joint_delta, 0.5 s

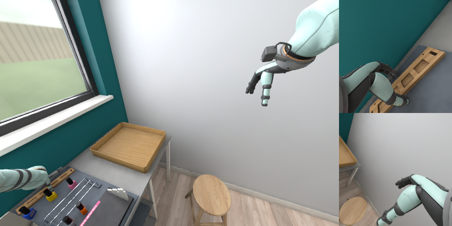R joints 118 73 -75 99 -120 103 -158, 495 -199 558, 0 0 -100, 100 0 0, 81, tips 13 -10 103, 18 89 104, 3 90 105. L joints 48 78 -110 53 77 -24 106, 342 744 30, 0 0 -100, -27 -96 0, 56, tips 12 -5 105, 18 -73 105, 4 -74 106. Torso joints 303. Base. Head 9 27. Camera 120 16 696, 85 14 -51, 16 -99 -1

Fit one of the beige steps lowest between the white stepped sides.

L488481503473512508488501t500500500i500500500m500500500 B500500500
